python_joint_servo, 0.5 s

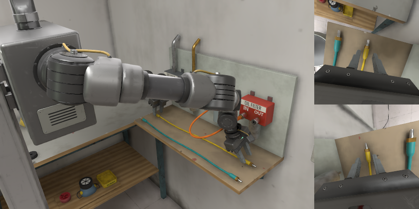R joints 74 21 -110 58 -54 -22 33, 668 -302 37, 33 -22 -92, -94 -14 -30, 35. L joints 40 6 -15 54 -41 -94 -37, 625 267 33, 3 29 -96, 100 5 5, 35. Torso joints 945. Camera -71 -828 720, 48 76 -44, 82 -57 -7
right.servo_j([1.291, 0.366, -1.916, 1.014, -0.935, -0.385, 0.568])
right.gripper.move(0.035)
left.servo_j([0.700, 0.107, -0.263, 0.951, -0.723, -1.642, -0.652])
left.gripper.move(0.035)
torso.move(0.945)

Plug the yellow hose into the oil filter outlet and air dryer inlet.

right.servo_j([1.239, 0.108, -2.051, 0.394, -1.014, 0.091, 0.311])
left.servo_j([0.704, 0.114, -0.319, 0.893, -0.688, -1.570, -0.648])
torso.move(0.946)
